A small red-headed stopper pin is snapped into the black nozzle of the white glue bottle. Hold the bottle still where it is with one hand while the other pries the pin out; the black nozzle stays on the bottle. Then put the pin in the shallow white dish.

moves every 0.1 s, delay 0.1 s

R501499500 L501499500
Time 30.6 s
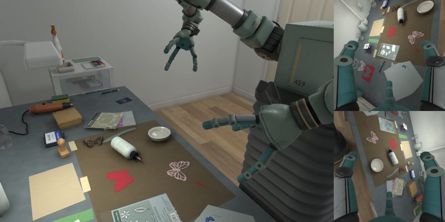C527 R510565487467568435406476523142t500418647i571541647m429541647e519493464 L537579362428561532543503590142t500582647i571459647m429459647e618564288

hold
hold
hold
R502498500
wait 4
R501499500t500501500i499500500m501500500 Lt500499500i499501500m501501500
R499501498500499501500t500509500i492496500m508496500 L499500502t500491500i492505500m508505500
R495504496501497501500t500512500i490494500m510494500 L496503505t500488500i490506500m510506500
R490508492502495502500t500511500i491494500m509494500 L491507511501500499500t500489500i490505500m510505500
R484513488503493503500t500508499i491495499m509495499 L486511515502500498500t500492500i490505500m509505500
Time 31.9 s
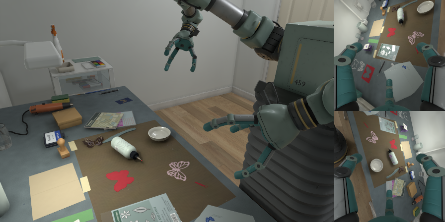C527 R509565486468568434405475521128t500428647i562536647m438536647e518494463 L537580363428561532543503590128t500572647i562464647m438464647e617565289

R477519483504490505500t500506500i491495500m509495500 L480516522502500497500t500494500i490505500m510505500
R471524478505487506500t500505500i491495500m509495500 L474520527503500496500t500495500i490506500m510506500
R465529474507484507500t500506500i490494500m510494500 L469524532503500496500t500495500i491506500m509506500
R462532471507483507500t500507500i490494500m510494500 L466527535503500495500t500493500i490506500m510506500
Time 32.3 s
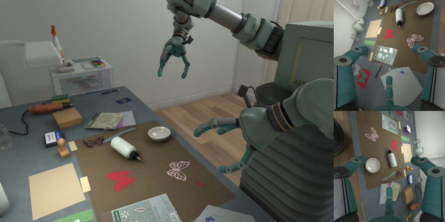C527 R501572480472570434405470508107t500436647i552530647m448530647e515500457 L529585370430563534543499590105t500564647i551470647m449470647e608568293

R460534470508482508500t500508500i496498500m504498500 L465528537503500495500t500492500i490506500m510506500
R460534469507482508500t500508500i496498500m504498500 L464529538504500495500t500492499i490506498m510506498
R460534469508482508500t500508500i498499500m502499500 L464529538504499495500t500492500i490506494m510506494
R460534469507482508500t500503500i489493499m511493499 L464529538504499495500t500491500i490506490m510506490
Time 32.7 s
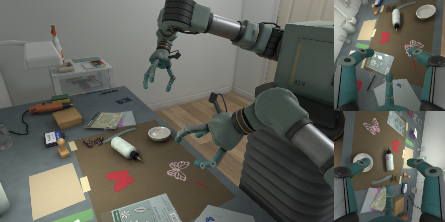C527 R487584470480574435409462485089t500446647i545526647m455526647e511514445 L517596383435566537543493590081t500555647i539477646m461478646e596574304

R460535469508482508500t500499500i499499500m501499500 L464529538504500495500t500491500i489506488m511506488
R459535469507482508500t500504500i496497500m504497500 L464528537504500495500t500488494i490506491m510506491
R459534469508482509500t500502500i504503500m496503500 L464528537504500496500t500488490i491505495m510505495
R460533469507482509500 L464528537504500496500t500488488i492505498m509505498
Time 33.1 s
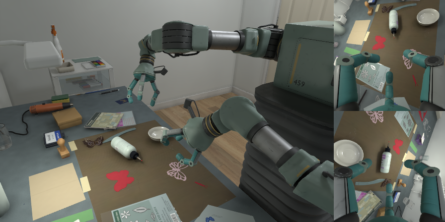C527 R472597460487578439418457462079t500449647i540523647m460523647e510531436 L504606396439569540542486590052t500541644i526485633m474485633e585580318

R462531470507483508500 L466527535503500496500t500488491i489506500m511506500e478514547
R466529472506485507500i502501500m498501500 L469524532503499496500t500491495i494503500m504503500
R471524477506487506500 L475520527502499496500t500493498i496502500m504503500
R477519481505490506500 L480516522502500497500t500495500i497502500m503502500
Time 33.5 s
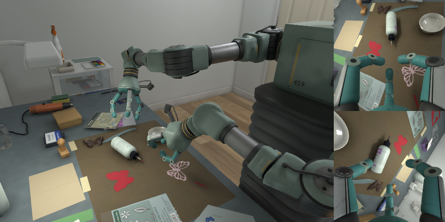C527 R459608450493582443431454444084t500450647i543525647m457525647e511548433 L492615408442570542541480589028t500528633i516490633m483490633e578585333

R484513487503493505500 L486511516502500498500t500496500
R490508491502495503500 L491507511t500494500
R496503495 L496503506t500494500
Lt500495500
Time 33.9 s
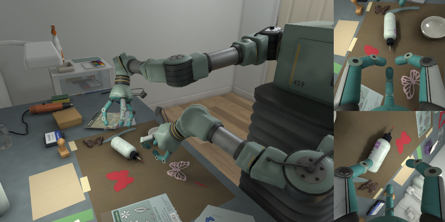C527 R453613446494584446439454436084t500450647i543525647m457525647e512557434 L487620414444571543540477589019t500520633i514492633m486492633e574585343

Lt500500499i499501499m501500499
R501498500 Lt500498498i496502497m504502497
Lt500498500i500500499m500499500
Lt500497500i498501499m502501499
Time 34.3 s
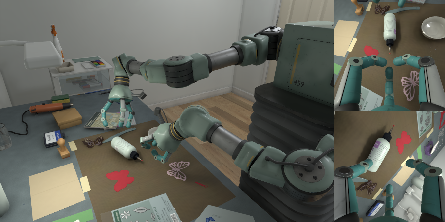C527 R453614446494584446439454435084t500450647i543525647m457525647e512557434 L487620414444571543540477589015t500518632i512493631m488493631e574586343

Lt500496499i496502498m505503498
Lt500499501i502499502m499500501
Lt500500501i503498502
R503496500 L502497499m496498502
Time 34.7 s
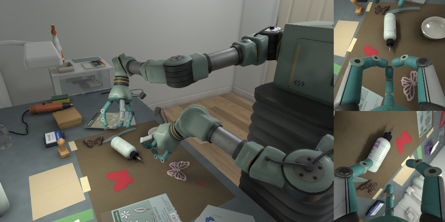C527 R453614446494584446439454435084t500450647i543525647m457525647e512557434 L487620414444571543540477589011t500515632i511494631m489494631e574586343

R504495500 L502496499
hold
hold
hold
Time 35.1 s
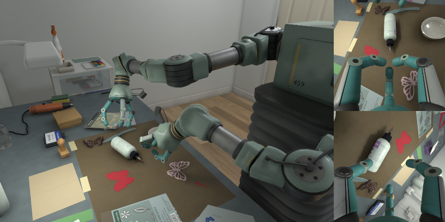C527 R453613446494584446439454436084t500450647i543525647m457525647e512557433 L487619414444571543540477589016t500515633i514492633m487492633e574585343

hold
R501502499t500497500i503501500m497501500 L501501500
R501507498 L501503501
R501515497t500498500i502501500m498501500 L500507502
R501522496 L498511502
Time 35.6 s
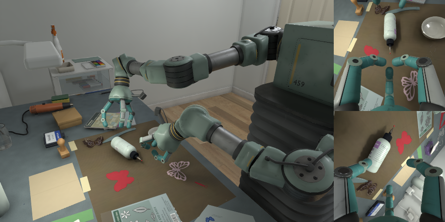C527 R453615445494584446439454435088t500448647i545526647m455526647e512557434 L487620414444571543540477589016t500515633i514492633m486492633e574586343

R501529495 L496515503
R501533494500499501500 L495518503
R502533495 L495520504
R502531496t500503500i498499500m502499500 L495520503
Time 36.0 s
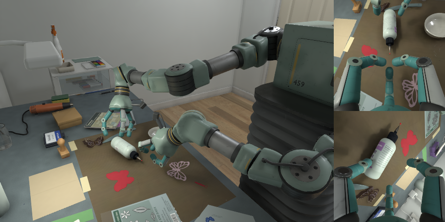C527 R453625444494584446440454435089t500447647i545526647m455526647e513565435 L485626415444571543540477589016t500516633i514492633m486492633e574587346

R502525497t500505500i494497500m506497500 L495518504
R502520498t500503500i497499500m503498500 L495516504
R503513499i499500500m501500500 L495513504500499500500
R503507500t500506499i494496499m506496499 L496511504
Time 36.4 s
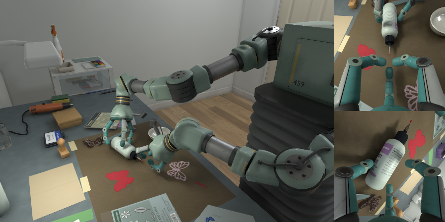C527 R453634443494584446440454435081t500451647i542524647m458524647e515571436 L483632416444571543540477589016t500516633i514492633m486492633e574590350

R503503501t500503500i497498500m503498500 L496508504
R503501501t500508500i493496500m507496500 L497506503
R502500500t500505500 L498503503
R502499500t500505500m504498500 L499501502
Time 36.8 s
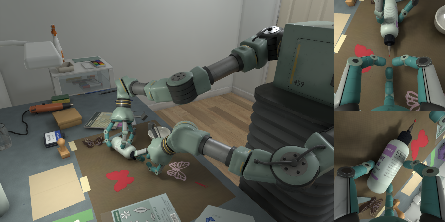C527 R453636443494584446440454435069t500457647i537521646m463521646e515573437 L481636418444571543540477589016t500516633i514492633m486492633e574591354

Rt500499500i501500500m504498500
Rt500504499i495496499m505497499
Rt500511498i487491497m513492497
Rt500518495i479487493m519488493
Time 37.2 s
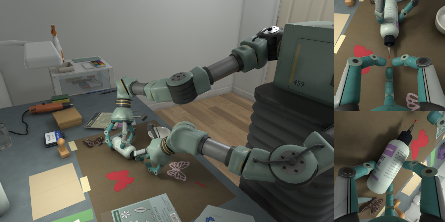C527 R453636443494584446440454435065t500458646i535521646m467520646e515573437 L480636418444571543540477589016t500516633i514492633m486492633e573591355

Rt500519495i481487493
R502498500t500521495i486487495m516487494
Ri492487497m512486495 L501498500
Rt500520495i494486497m511485495 L501499501
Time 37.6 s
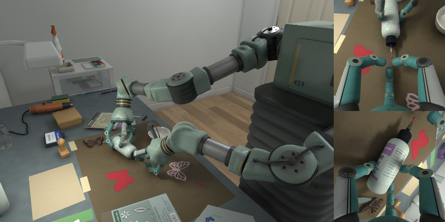C527 R453636443494584446440454435054t500459646i524519644m474519645e515573437 L480636418444571543540477589016t500516633i514492633m486492633e573591355

Ri495485497m510485495 L499501503
Rt500519495i496485497m509485495 L498502505
Rt500518495i497485497m507485496 L497504507
Rt500518496i498486498 L496505508
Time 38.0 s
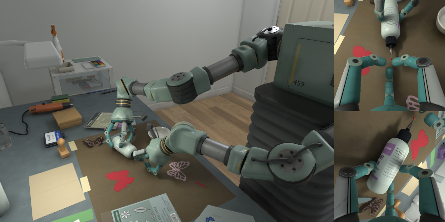C527 R453636443494584445440453435054t500459646i524519644m473519645e515573437 L479637419444571543540477589016t500516633i514492633m486492633e573590356

Ri499486498m506485497 L496505507
Rt500519495i499485498m507485496 L497504505
L498502503
Ri500485498m506485496 L499501502
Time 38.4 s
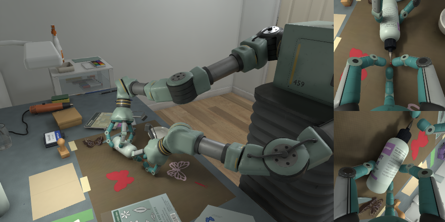C527 R453636443494584445440453435054t500458647i524518644m473518646e515573437 L478639421444571543540477589016t500516633i514492633m487492633e572590361

Ri501485498m505485496
L501500501
hold
Rt500521495m506484496 Lm498499501
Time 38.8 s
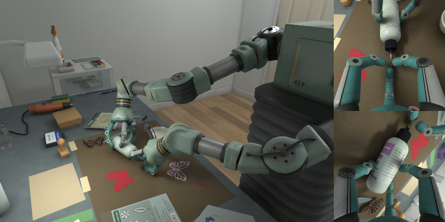C527 R453636443494584445440453435054t500457647i525518645m473517646e515573437 L477640422444571543540477589015t500516633i514492633m488493632e571590362

Lt500495500i496503500m503502501
hold
Lt500497500i495503500m504502501
Lt500502500i495502500m505503500
Lt500502500i495502500m502501500
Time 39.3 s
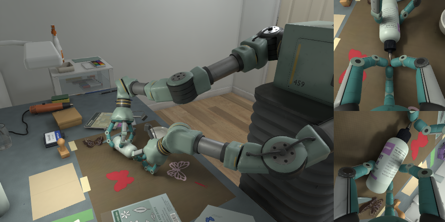C527 R453636443494584445440454435054t500457647i525518645m473517646e515573437 L477640422444571543540477589008t500512633i510494633m490494633e572590362

Li495503500m500500499
Lt500498499i499501499m502501499
Lt500496498i497502497m505503497
Lt500494497i495503495m507504495
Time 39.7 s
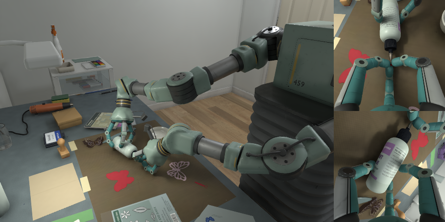C527 R453636443494584445440454435054t500457647i525518645m472517646e515573437 L477640422444571543540477589005t500514633i506497633m492495633e572590362

Li495503495m507504495
Lt500494497i494503495
hold
hold
hold
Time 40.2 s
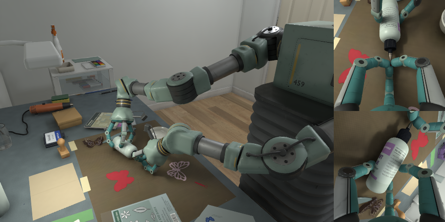C527 R453636443494584445440454435054t500457647i525518645m472517646e515573437 L477640422444571543540477589003t500513633i506497632m493496632e572590362

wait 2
L502498499
L503498499
L504498499
L505498498
Ri502486498m506486495 L507498496
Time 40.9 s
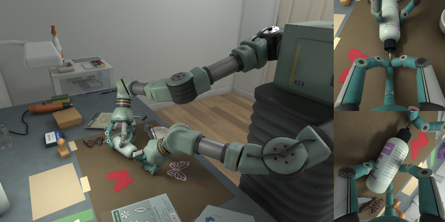C527 R453636443494584445440454435054t500457647i525518645m472517646e515573437 L478640422444571543540477589002t500513633i506497632m494497632e572590361

L508498495
L509499493t500495497m506503496
L510499492t500495497i493504495m506503496
Rt499522494i501485498m507484495 L510498491t500497498i494503496
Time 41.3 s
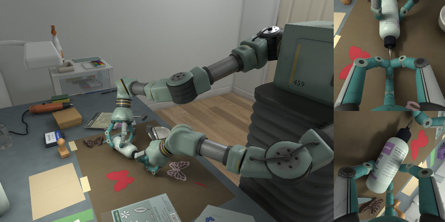C527 R453636443494584445440454435054t500457647i525517644m473517645e515573437 L479640420444571543540477589000t500511632i506497632m495498631e573591359

L511498491e507507490
L511498491
L511498491
Rt499523494 L508498493
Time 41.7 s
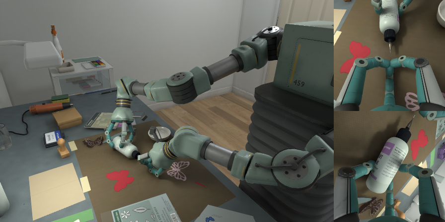C527 R453636443494584445440454435054t500457647i525517644m473517645e515573437 L482640417444571543539477589000t500511632i506498632m495498632e575593355

L506498495
hold
L503499499
hold
